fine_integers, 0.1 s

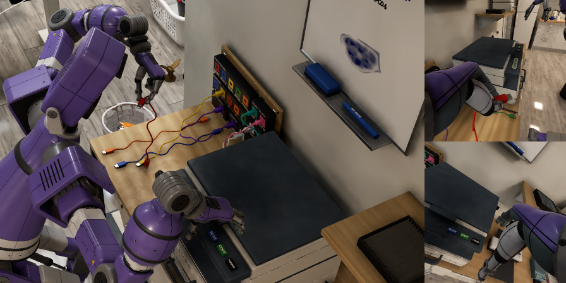R 341 -481 459, 0 0 -100, 100 0 0, 96, tips 15 -12 123, 21 106 124, 4 106 125, -13 107 122. L 361 100 379, -42 -35 -84, -64 77 0, 3, tips 18 -34 124, 16 -59 125, 7 -45 62, -10 -44 55. Base. Camera -61 -1308 1675, 30 64 -71, 92 -38 4
34054,-48136,45877,-22197,-22207,1,9600,1495,-1203,12307,2111,10564,12424,395,10632,12533,-1254,10667,12163,36148,9959,37918,8873,-24326,2619,280,1795,-3414,12416,1564,-5915,12534,680,-4472,6244,-981,-4356,5530,0,0,0

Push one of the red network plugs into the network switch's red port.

34050,-48139,45881,-22200,-22206,5,9600,1492,-1200,12307,2112,10562,12425,393,10631,12533,-1256,10666,12164,37750,9583,36681,12138,-23575,3372,0,1916,-4729,12011,1765,-4597,12125,677,-4478,6242,-980,-4363,5531,1,1,0
